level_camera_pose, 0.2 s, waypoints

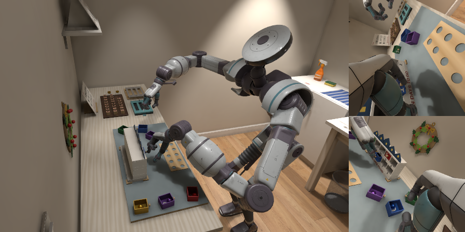R -120 757 1374, -9 99 -11, -65 -14 -74, 18, tips 24 32 133, 25 85 135, 9 55 92. L -76 829 1000, -44 86 -24, 48 0 -88, 36, tips 22 -18 153, 21 -97 155, 9 -54 93. Base. Camera 909, 3 51 86, 100 -5 0
R470689594491599489435486426018t500500500i500500500m500500500 L481707500456586476548500412036t500500500i500500500m500500500 B500500500

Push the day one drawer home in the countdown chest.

Ri501500499 L477707499456586476548500412036m500499499
